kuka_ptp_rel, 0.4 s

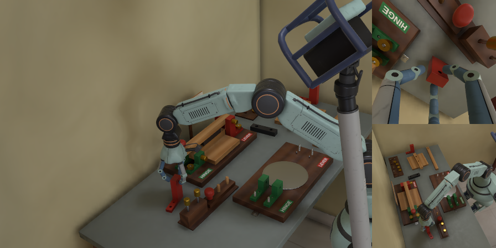R joints -25 40 62 -5 69 -77, 552 258 98, 0 0 -100, -22 98 0, 42, tips 0 -29 147, 24 14 147, -25 15 146. Torso joints 181. Base. Camera -385 1229 1150, 57 -64 -52, -78 -62 -9

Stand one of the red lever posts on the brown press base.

PTP_REL {A1 0.07, A2 0.27, A3 0.02, A4 0.00, A5 -0.30, A6 -0.05}
GRIP(39.8)
SET_thumb({thumb_x 0.0, thumb_y 3.1, thumb_z 0.0})
SET_index({index_x -2.1, index_y -1.7, index_z 0.8})
SET_middle({middle_x 2.1, middle_y -1.0, middle_z 0.0})
